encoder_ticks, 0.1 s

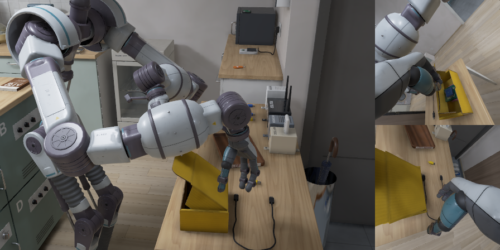R joints 71 44 -45 86 67 -89 -34, 753 -320 171, -11 -36 -93, 45 81 -37, 95, tips 21 0 153, 30 116 155, 6 115 154. L joints 71 10 -71 119 25 -85 14, 528 -244 222, 40 8 -91, -36 93 -7, 0, tips 21 -52 152, 30 -64 155, 6 -62 153. Torso joints 516. Base. Camera 931 -1297 820, -29 86 -42, 95 31 0
2857,2546,1532,3029,2816,1035,1659,95,21,0,153,30,116,155,6,115,154,2857,2161,1237,3405,2335,1086,2207,0,21,-52,152,30,-64,155,6,-62,153,516,0,0,2048

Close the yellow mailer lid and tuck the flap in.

2914,2490,1456,2982,2778,969,1744,95,21,0,153,30,116,155,6,116,154,2857,2162,1239,3405,2336,1088,2206,0,22,-59,149,30,-57,152,6,-60,153,516,0,0,2048
